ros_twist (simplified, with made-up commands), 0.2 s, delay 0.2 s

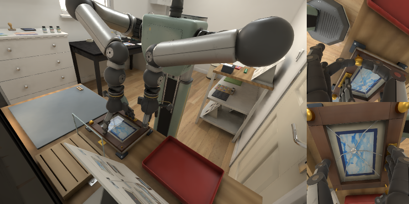R 456 25 51, -3 -1 -100, -100 -1 3, 126, tips 0 -73 145, 23 72 147, 0 71 147, -23 72 147. L 373 131 56, 1 -1 -100, 92 39 1, 11, tips 0 17 128, 23 -78 145, 0 -12 131, -23 -78 145. Base. Camera 763 404 498, -69 -46 -56, -60 79 11

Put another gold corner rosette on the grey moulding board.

right_twist: {linear: {x: 0.000, y: 0.000, z: 0.000}, angular: {x: 0.00, y: 0.00, z: 0.00}}
right_gripper: {position: 0.123}
right_thumb: {thumb_x: 0.000, thumb_y: 0.000, thumb_z: 0.000}
right_index: {index_x: 0.000, index_y: 0.000, index_z: 0.000}
right_middle: {middle_x: 0.000, middle_y: 0.000, middle_z: 0.000}
right_ring: {ring_x: 0.000, ring_y: 0.000, ring_z: 0.000}
left_twist: {linear: {x: 0.001, y: -0.003, z: -0.001}, angular: {x: 0.00, y: 0.00, z: 0.00}}
left_gripper: {position: 0.000}
left_thumb: {thumb_x: 0.000, thumb_y: 0.000, thumb_z: 0.000}
left_index: {index_x: 0.000, index_y: 0.000, index_z: 0.000}
left_middle: {middle_x: 0.000, middle_y: 0.000, middle_z: 0.000}
left_ring: {ring_x: 0.000, ring_y: 0.000, ring_z: 0.000}
cmd_vel: {linear: {x: 0.000, y: 0.000}, angular: {z: 0.00}}
